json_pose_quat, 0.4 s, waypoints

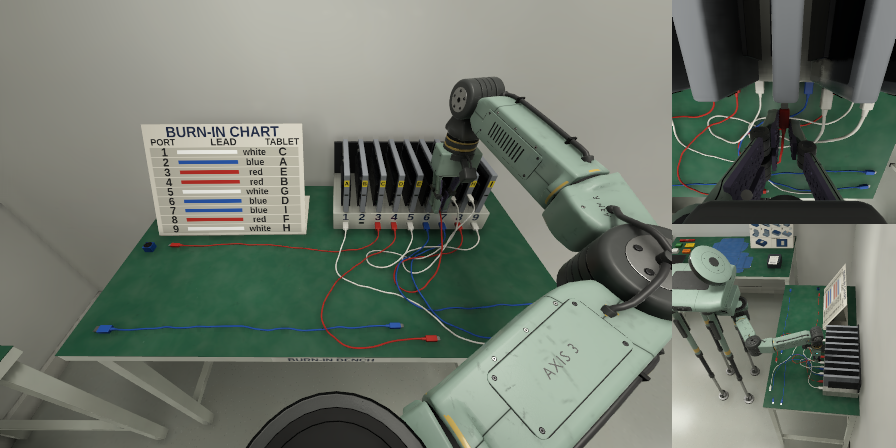R 751 -256 939, 0 0 -100, 1 -100 0, 11. Base. Head 0 43. Camera 238 0 1353, 73 0 -69, 0 -100 0
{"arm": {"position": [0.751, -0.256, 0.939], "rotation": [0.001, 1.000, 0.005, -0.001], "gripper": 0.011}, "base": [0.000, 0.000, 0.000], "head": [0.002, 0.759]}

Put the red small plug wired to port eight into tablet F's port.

{"arm": {"position": [0.763, -0.256, 0.940], "rotation": [0.000, 1.000, 0.004, -0.001], "gripper": 0.000}}
